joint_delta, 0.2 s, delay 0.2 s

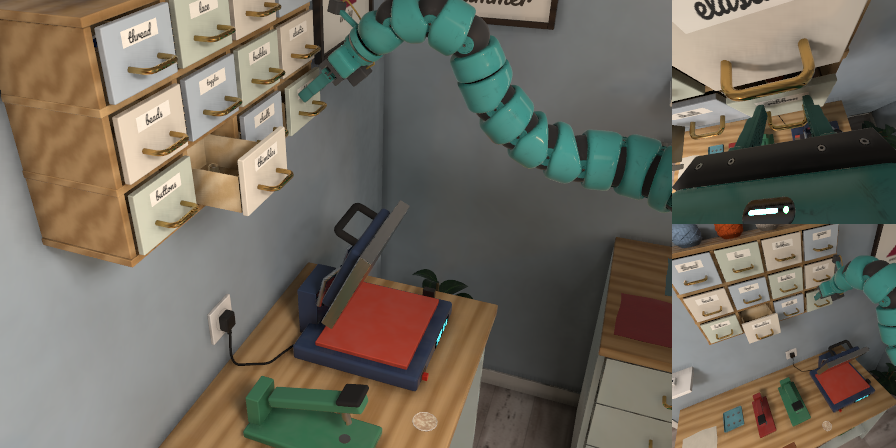R joints 35 31 -25 15 -9 -36 9, 852 -187 1506, 74 -1 -67, 0 -100 1, 51. Torso joints 881. Camera 327 919 1944, 34 -79 -51, -92 -39 -2

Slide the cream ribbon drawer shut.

R505510508484535515518501 T501
